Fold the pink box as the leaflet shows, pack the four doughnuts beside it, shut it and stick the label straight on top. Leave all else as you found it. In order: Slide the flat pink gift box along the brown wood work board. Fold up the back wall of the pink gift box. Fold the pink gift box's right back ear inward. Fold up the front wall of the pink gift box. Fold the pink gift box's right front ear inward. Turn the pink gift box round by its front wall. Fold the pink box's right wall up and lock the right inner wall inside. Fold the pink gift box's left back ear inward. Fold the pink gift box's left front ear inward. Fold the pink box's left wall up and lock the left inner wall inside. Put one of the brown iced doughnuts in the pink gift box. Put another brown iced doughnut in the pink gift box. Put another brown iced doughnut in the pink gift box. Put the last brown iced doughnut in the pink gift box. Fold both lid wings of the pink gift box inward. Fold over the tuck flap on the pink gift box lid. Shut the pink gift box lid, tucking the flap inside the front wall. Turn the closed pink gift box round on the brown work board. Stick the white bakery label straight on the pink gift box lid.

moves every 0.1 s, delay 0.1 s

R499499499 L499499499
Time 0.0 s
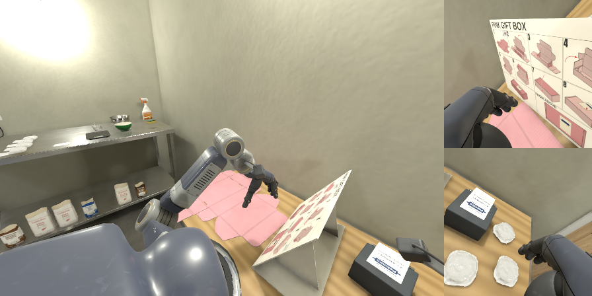C522 R592595278500600500591500542096t515488623i521606624m504606625r487607622l472604602e516596252 L532590360500600500409500458096t515512623i521394624m504394625r487393622l472396602e453592341 E565522

E490508
E464528
R500500498 L500499498 E431555
E404576
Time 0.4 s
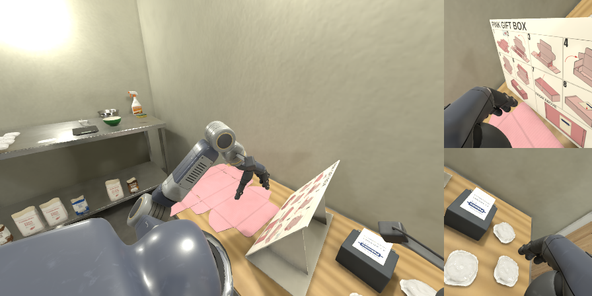C525 R588593286500600500587500549096t515488623i521606624m504606625r487607622l472604602e514595253 L521588363500600500413500451096t515512623i521394624m504394625r487393622l472396602e444591337 E561525

E394585
E404577
E433554
R500499499
